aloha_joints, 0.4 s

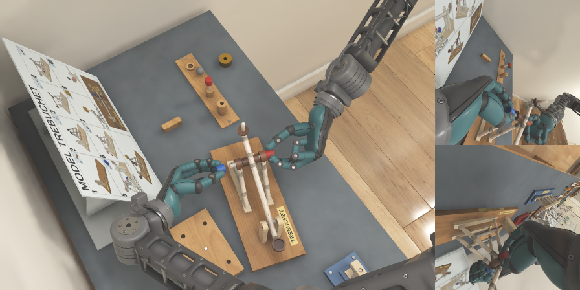R joints 39 45 -88 116 -4 -5 -68, 391 54 140, 77 64 0, -55 67 -50, 10, tips 15 33 124, 24 60 125, 6 57 125, -10 43 56. L joints 40 30 -48 54 121 -89 9, 486 135 142, -77 -63 0, -55 67 50, 10, tips 15 -34 124, 23 -59 126, 6 -59 125, -10 -43 56. Torso joints 473. Base. Camera 288 535 1108, 20 -42 -89, -93 -36 -4
[0.700, 0.519, -0.829, 0.941, 2.117, -1.555, 0.150, 0.10, 0.015, -0.034, 0.124, 0.023, -0.059, 0.126, 0.006, -0.059, 0.125, -0.010, -0.043, 0.056, 0.677, 0.788, -1.544, 2.030, -0.071, -0.094, -1.189, 0.11, 0.015, 0.033, 0.124, 0.024, 0.060, 0.125, 0.006, 0.057, 0.125, -0.010, 0.043, 0.056, 0.473, 0.000, 0.000, 0.000]

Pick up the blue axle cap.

[0.687, 0.524, -0.827, 0.962, 2.115, -1.537, 0.159, 0.00, 0.016, -0.045, 0.121, 0.022, -0.054, 0.124, 0.006, -0.054, 0.123, -0.010, -0.042, 0.056, 0.676, 0.789, -1.543, 2.031, -0.071, -0.094, -1.190, 0.00, 0.016, 0.043, 0.121, 0.023, 0.055, 0.124, 0.006, 0.053, 0.124, -0.010, 0.043, 0.056, 0.472, 0.000, 0.000, 0.000]
